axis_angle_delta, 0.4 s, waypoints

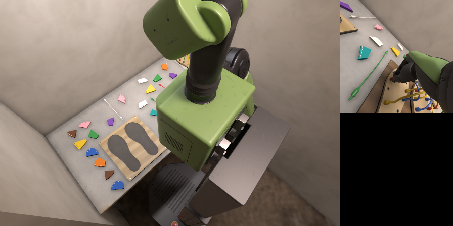R 344 -301 53, 5 -14 -99, 100 -7 6, 0, tips 14 41 126, 17 53 126, 7 44 67, -10 42 59. Base. Camera -65 247 1105, 31 -39 -87, -77 -63 1

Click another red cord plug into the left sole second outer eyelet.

position: -0.3 0.0 -0.8; rotation: -0.23 0.94 -0.25 0.4; thumb: 0.2 1.1 -0.3; index: 0.1 -1.0 -0.3; middle: 0.0 0.0 0.0; ring: 0.0 0.0 -0.1
base: 0.0 0.0 0.0
